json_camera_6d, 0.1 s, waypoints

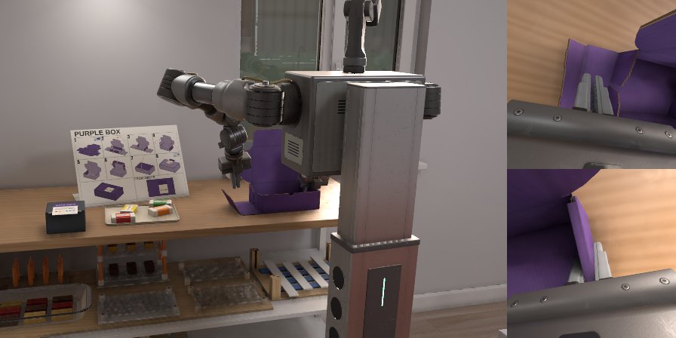R 214 111 2185, -15 79 59, 95 -6 31, 9. L -65 57 2063, 2 82 57, 94 -21 26, 6. Base. Camera 647, 3 -97 -24
{"right": {"position": [0.214, 0.111, 2.185], "rotation": [-0.282, -0.609, 0.742, 0.948, -0.056, 0.314], "gripper": 0.009}, "left": {"position": [-0.065, 0.057, 2.063], "rotation": [-0.336, -0.533, 0.776, 0.941, -0.211, 0.263], "gripper": 0.006}, "base": [0.000, 0.000, 0.000]}

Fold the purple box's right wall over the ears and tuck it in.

{"right": {"position": [0.213, 0.117, 2.189], "rotation": [-0.277, -0.635, 0.721, 0.948, -0.059, 0.313], "gripper": 0.008}, "left": {"position": [-0.122, 0.080, 2.039], "rotation": [-0.354, -0.398, 0.846, 0.919, -0.317, 0.235], "gripper": 0.002}, "base": [0.000, 0.000, -0.001]}
